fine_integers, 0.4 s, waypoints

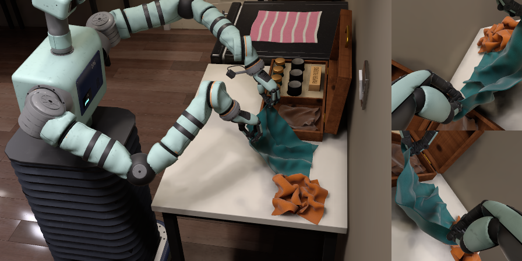R 604 -49 151, 0 0 -100, 98 19 0, 0, tips 10 45 99, 16 39 102, 4 48 105. L 642 130 148, 0 0 -100, -92 39 0, 0, tips 11 -45 99, 17 -47 105, 2 -45 104. Base. Camera 773 -1150 1087, -23 75 -62, 97 21 -10
60449,-4942,15065,19971,24248,-4,0,998,4531,9930,1622,3933,10204,395,4792,10496,64247,13043,14835,17277,-26225,57,0,1144,-4476,9890,1735,-4699,10502,214,-4476,10391,0,0,0

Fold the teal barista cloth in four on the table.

59258,-5720,19330,19444,24659,-6,0,1608,5973,9103,1678,2924,9663,436,3732,9953,61237,13392,19097,17461,-26046,2,0,1586,-5878,9084,1653,-2844,9578,361,-3724,10004,0,2,1
